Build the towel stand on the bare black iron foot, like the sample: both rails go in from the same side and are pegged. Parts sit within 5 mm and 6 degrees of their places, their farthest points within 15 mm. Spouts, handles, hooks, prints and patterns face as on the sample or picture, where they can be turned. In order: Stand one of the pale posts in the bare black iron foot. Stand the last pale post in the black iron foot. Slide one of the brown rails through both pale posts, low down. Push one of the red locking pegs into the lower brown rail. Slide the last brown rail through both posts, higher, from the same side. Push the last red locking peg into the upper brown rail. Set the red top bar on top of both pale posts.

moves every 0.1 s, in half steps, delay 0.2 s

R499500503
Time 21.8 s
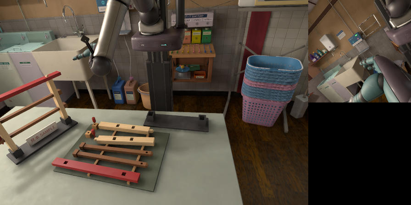C533 R413565470415518550547481586096t515488623i521606624m504606625r487607622l472604602e476492458

hold
Ri501500500r500489501l500498501
Ri502500500m501500500r500458494l502476507
Ri502500500m502500500r502437467l506446496
Rm502500500r503450448l507439468
R501498502l505462455
Rl501489465
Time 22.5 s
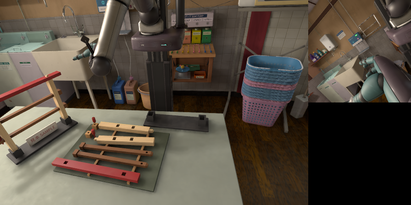C533 R413565470415518550547481586096t515488623i523605624m505606625r488550602l476562605e476493458

Rl500500486
Rt500501500i500499500m500499500r500500495l500501494
R501500502496500502500t500512501i500485501m500488500
R503500501490502502500
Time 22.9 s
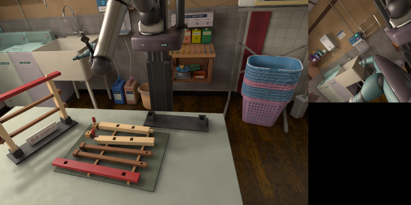C533 R413565470415518550547481586096t515488623i523605624m506606625r490540570l478538563e477492458

R505500498478504505500t500514501i501487500m500488500
R509502496467506510500t500512500i501489500m500488500
R512506492454510514500t500513500i500488500m500488500
R517510490443512514500t500513500i500488500m500488500
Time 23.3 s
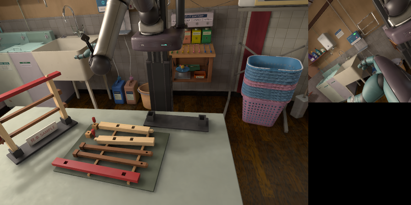C533 R413565469415520549548488587073t515502624i524589625m506593625r490540566l478539560e477490460

R521514488437514515500t500510500i500495500m500489500
R526518489434514514500t500503500i500496500m500495500
R527522488435514511500t500502500m500496500
R528524485433514508500t500502500i500497500l500500499
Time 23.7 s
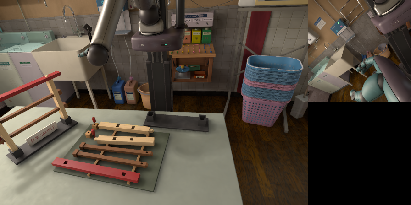C533 R417567467417528547554521582045t515517624i524577625m506577625r490540566l478539560e478482466

R528524483433516506500t500510498i499494499m500494498r500501498l501500498
R529526483433516506500t500503500i500499500m500498500r500501499l501500500
R529526483434518503500t500498500i500502500m500501500
R531528482433518501500r500500501l500500501
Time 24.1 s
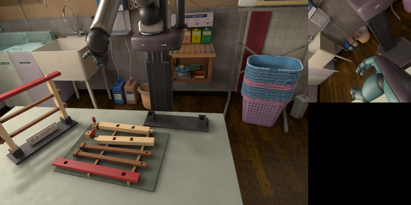C533 R421572464418540542557550565039t515520624i524573625m506574625r490540566l479539559e479475472

R530530480434520499500
R532532479433520497500t500499500
R534532478435522496500
R535534476436524494500
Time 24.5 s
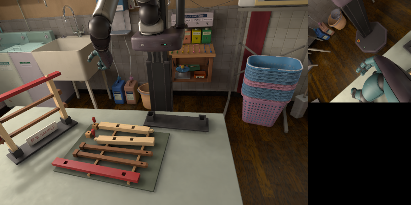C533 R427578460422555531562573529042t515518624i524575625m506575625r490540566l479539560e480465484

R538536472435526492500
R539536470436526489500
R539538470438528488500
R540538467440532487500
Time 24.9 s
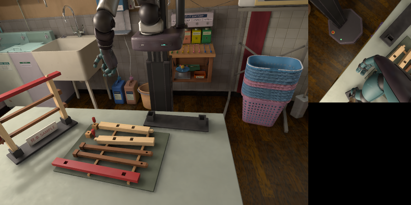C533 R434585455428567518566574490042t515518624i524575625m506575625r490540566l479539560e479461492

R543540463442536487500
R543540459446538487500
R544542456448542486500
R545544454450544487500
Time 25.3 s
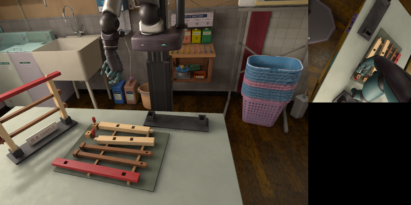C533 R440591449435575507566562457042t515518624i524575625m506575625r490540566l479539560e476460495

R546544451452550486500
R549544448458552488500
R550544445460556489500e477548434
R551544442464558494500e497554420
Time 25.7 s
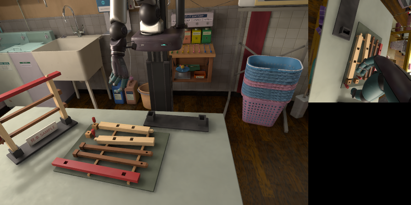C533 R448599440441581500554539426042t515518624i524575625m506575625r490540566l479539560e469464492

R550544440468560497500e517560411
R549544437471560500500e543564404
R546546436475562502500e560570403
R545548434477562508500e570578407
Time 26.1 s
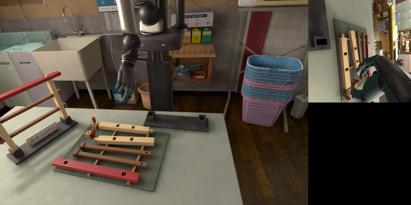C533 R457607430446584502526518405042t515518624i524575625m506575625r490540566l479539560e467472479

R542552437483556510500
R538552442487546510500
R526546456491532509500
R517538469494518505500
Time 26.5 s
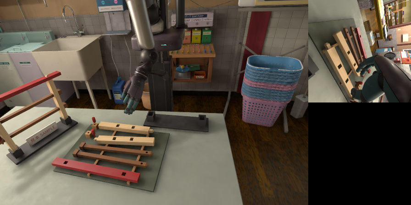C533 R465615418446583510489505401042t515518624i524575625m506575625r490540566l479539560e478485463

R508524483
R501512493498502501500
hold
hold
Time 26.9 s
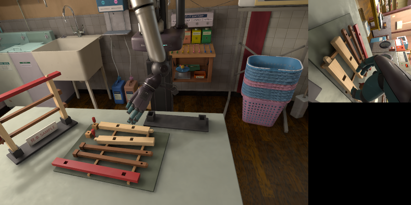C533 R469622412445582515475500403042t515518624i524575625m506575625r490540566l479539560e484495456

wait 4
R497498503
hold
hold
R499498503
hold
hold
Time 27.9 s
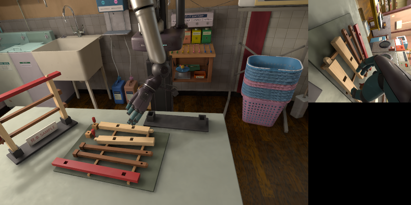C533 R468623412444582515474500403042t515518624i524575625m506575625r490540566l479539560e484496455

R499502503
R496508502
R492520501
R488534503
R486544504
R485548505
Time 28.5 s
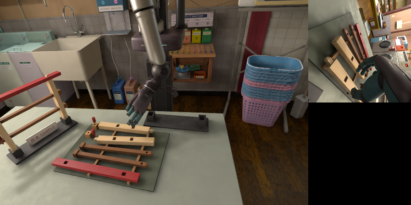C533 R468625412444582515474500403042t515518624i524575625m506575625r490540566l479539560e484497455

R485546505
R485542505
R486534504
R491526504
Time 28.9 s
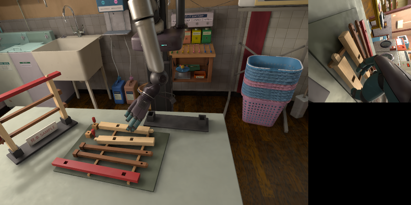C533 R465633412444582515474500403042t515518624i524575625m506575625r490540566l479539560e483504452

R495514502
R497506503
hold
R499500503
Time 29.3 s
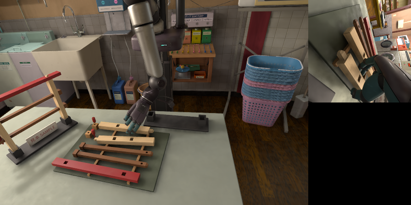C533 R464638412444582515474500403042t515518624i524575625m506575625r490540566l479539560e482508450

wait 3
Rt501508500i497491500m498491500
Rt501511500m498490500
Ri498491500
Ri500496500
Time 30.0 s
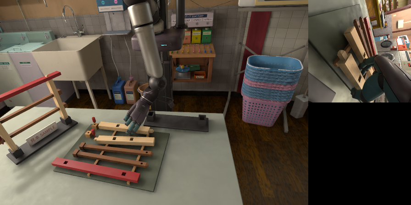C533 R464638412444582515474500403034t515522624i522571625m505571625r490540566l479539560e482509450

Rt501507500i500495500m500495500
Rt501511499i500493499m500493499
Rt501514498i500491498m500491498
Rt502517497i500490498m500490497
Rt502519495i500490497m501490496
Rt502520494m501489495
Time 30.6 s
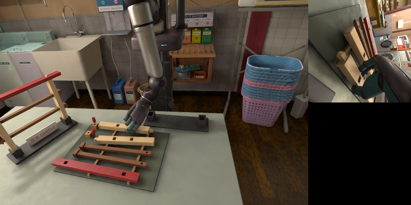C533 R464638412444582515474500403025t516526626i522565626m504565626r490540566l479539560e482508450

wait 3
R499496503
R499490503
R499478503
R498464501
R498450501e493458518
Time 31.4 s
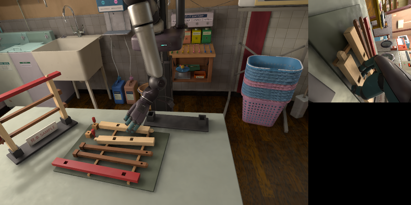C533 R464637412444582515475500403025t517525625i522565626m504565626r490540566l479539560e482508450

R498442501e492452521
R499448503
R499462503
R499478503
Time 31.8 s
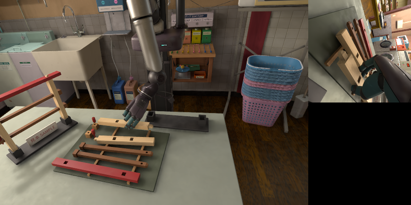C533 R464629412444582514475500403025t517525625i522565626m504565626r490540566l479539560e481499454

hold
hold
hold
R508494503497500497500
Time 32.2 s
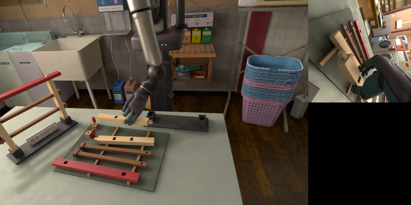C533 R464625412444582514475500403025t517525625i522565626m504565626r490540566l479539560e481497455

R521490504491500495500
R543480507482500488500
R561470510473498484500
R575462515462496478500
R582458516455492472500
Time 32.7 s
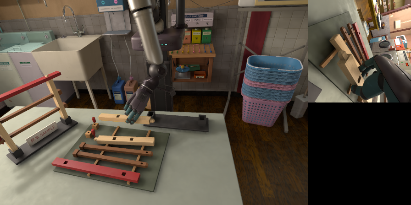C533 R467624412447584511474496403025t517525625i522565626m504565626r490540566l479539560e482496455

R584458517450488467500
R582456518451486463500e478498505
R581456519452482460500
R580454517456478456500
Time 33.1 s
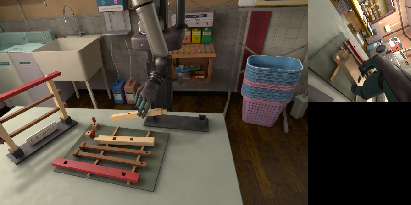C533 R484617414463591483477473407025t517525625i522565626m504565626r490540566l479539560e482492458

R581452514463474451500
R578450513471472449500
R577448512480472445500
R577448512491472445500
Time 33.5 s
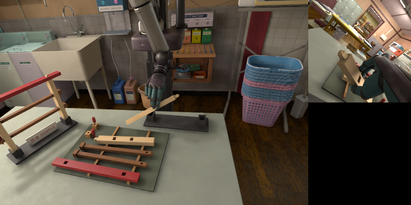C533 R497610415487590459479457412025t517525625i522565626m504565626r490540566l479539560e477492458

R578448507501472443500
R577448505509474441500
R574450504517476440500
R573452502523480439500
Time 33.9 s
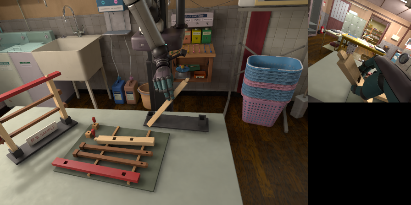C533 R514600417528584454479459411025t517525625i522565626m504565626r490540566l479539560e467488464

R573456502529482441500
R574462500529486443500
R571472501528490450500
R566482501523494459500
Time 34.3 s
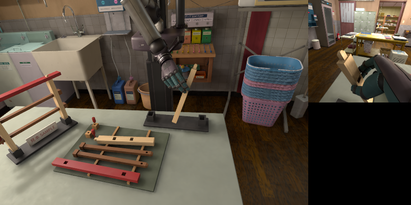C533 R529592418561574470479479405025t517525625i522565626m504565626r490540566l479539560e457487470

R551494501516496471500
R536502502510498483500
R519504503
hold
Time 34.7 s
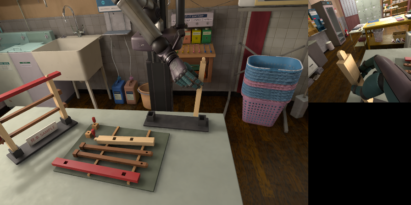C533 R540589418577561481479496402025t517525625i522565626m504565626r490540566l479539560e452491469

hold
hold
R501502502499498498500
R501508502498498496500
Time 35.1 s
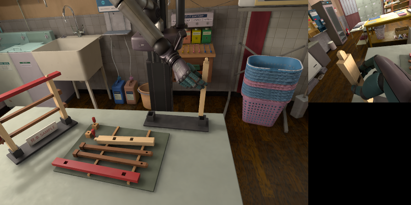C533 R542589418579559483480498402025t517525625i522565626m504565626r490540566l479539560e452493468

R503510501498498495500
R503510501496500495500
R501506502
hold
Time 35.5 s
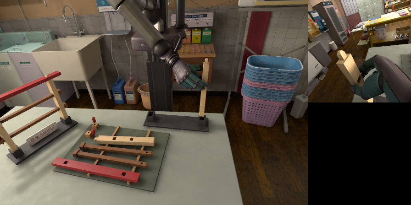C533 R542590418580558483481498402025t517525625i522565626m504565626r490540566l479539560e451496467

hold
hold
R499502503
R498506501
R498512501
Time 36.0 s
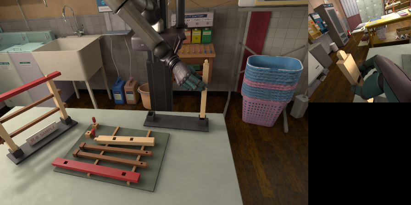C533 R543591418581557482480497402025t517525625i522565626m504565626r490540566l479539560e450498466

R498514501
R499516503
R499516503
R499514503
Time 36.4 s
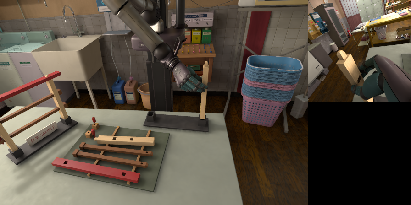C533 R543593418581557482481497402025t517525625i522565626m504565626r490540566l479539560e450501465

R499510503
hold
hold
hold
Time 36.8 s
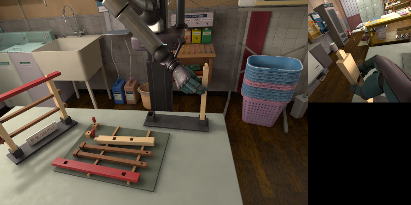C533 R543595418581556482480497402024t518526625i522565626m504565625r490540566l479539560e449503464

hold
Rt498502500i499500500m499500500
Rt499500500i500499500m500499500
Rt500498500i500502500m500502500
Rt500497500i500504500m500504500
Rt499491499i500510499m500510499
